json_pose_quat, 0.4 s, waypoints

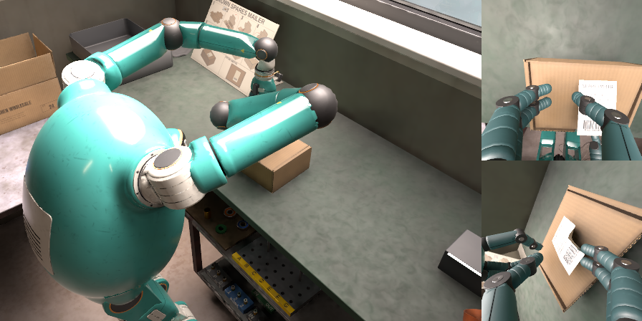R 459 -8 151, 71 19 -68, -50 -55 -67, 57, tips 0 -37 146, 12 37 146, -12 37 147. L 533 67 142, -1 0 -100, 9 -100 0, 30, tips 0 24 146, 12 -23 147, -12 -23 146. Base. Camera -275 -849 982, 47 60 -64, 79 -62 0
{"right": {"position": [0.459, -0.008, 0.151], "rotation": [0.260, -0.826, 0.398, -0.302], "gripper": 0.057, "thumb": [0.000, -0.037, 0.146], "index": [0.012, 0.037, 0.146], "middle": [-0.012, 0.037, 0.147]}, "left": {"position": [0.533, 0.067, 0.142], "rotation": [0.002, -0.999, -0.046, 0.005], "gripper": 0.030, "thumb": [0.000, 0.024, 0.146], "index": [0.012, -0.023, 0.147], "middle": [-0.012, -0.023, 0.146]}, "base": [0.000, 0.000, 0.000]}

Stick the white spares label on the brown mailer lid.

{"right": {"position": [0.456, -0.008, 0.145], "rotation": [0.273, -0.816, 0.393, -0.324], "index": [0.012, 0.037, 0.147], "middle": [-0.012, 0.036, 0.147]}, "left": {"position": [0.538, 0.005, 0.127], "rotation": [0.001, -0.999, -0.046, 0.003], "gripper": 0.031, "middle": [-0.012, -0.023, 0.147]}}
